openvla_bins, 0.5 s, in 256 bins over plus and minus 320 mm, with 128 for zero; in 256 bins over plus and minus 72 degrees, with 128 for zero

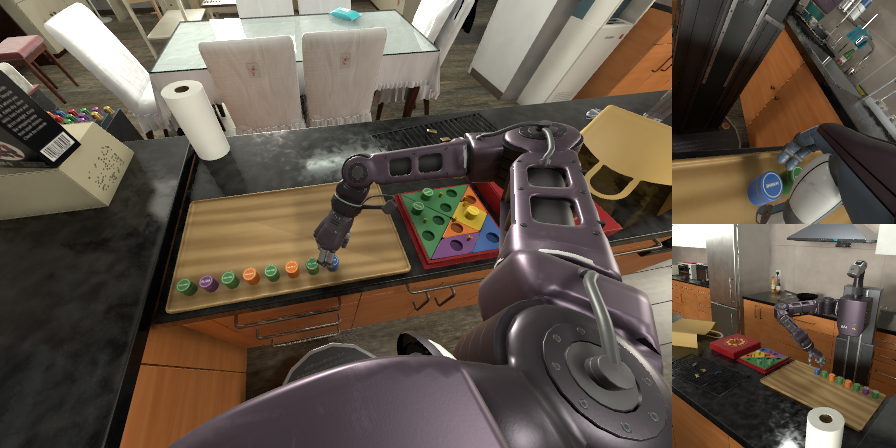R 1 69 534, 1 57 82, -60 66 -45, 46, tips 13 10 105, 20 68 105, 6 69 105, -8 33 55, -18 33 50. Base. Head -19 56. Camera 546, 0 -56 -83

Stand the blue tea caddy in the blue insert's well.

125 129 128 128 126 127 146 128 128 128 128 128 128 128 128 128 128 128 128 128 128 128 128 128 128 128 128
